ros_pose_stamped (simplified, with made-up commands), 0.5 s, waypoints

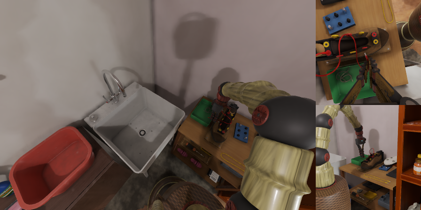R 601 173 115, -2 -15 -99, -98 18 0, 2. Base. Head 39 54. Camera 35 240 841, 46 37 -81, 62 -78 0
pose: {position: {x: 0.6014, y: 0.1725, z: 0.1149}, orientation: {x: 0.639, y: -0.765, z: 0.051, w: 0.059}}
gripper: {position: 0.0023}
base: {forward: 0.0000, left: 0.0000, turn_left: 0.000}
head: {pan: 0.674, tilt: 0.941}

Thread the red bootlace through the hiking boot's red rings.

pose: {position: {x: 0.5994, y: 0.1655, z: 0.1041}, orientation: {x: 0.640, y: -0.766, z: 0.039, w: 0.046}}
gripper: {position: 0.0001}
base: {forward: 0.0001, left: -0.0001, turn_left: 0.000}
head: {pan: 0.673, tilt: 0.941}
